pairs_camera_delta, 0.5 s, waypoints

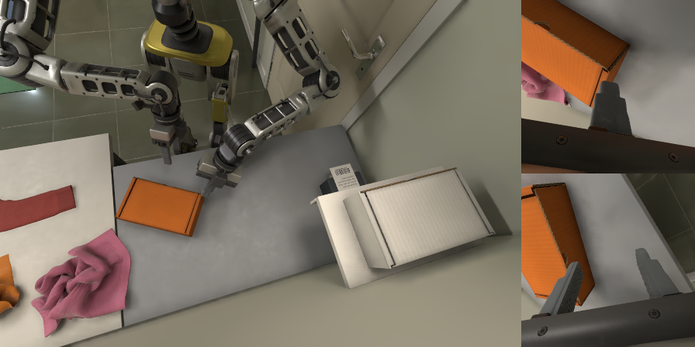R -265 -64 699, -17 66 73, 12 -72 68, 63. L -158 53 672, -52 63 57, 85 32 42, 0. Base. Camera 757, 11 -34 -93

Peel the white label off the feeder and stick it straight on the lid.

R: position x=-34 y=+31 z=-23 rotation rx=-2.8 ry=+20.7 rz=+18.3 grip=-27 | L: position x=+94 y=-36 z=+11 rotation rx=-5.8 ry=+24.8 rz=-8.0 grip=+17 | base forward=+0 left=+0 turn_left=+0.0
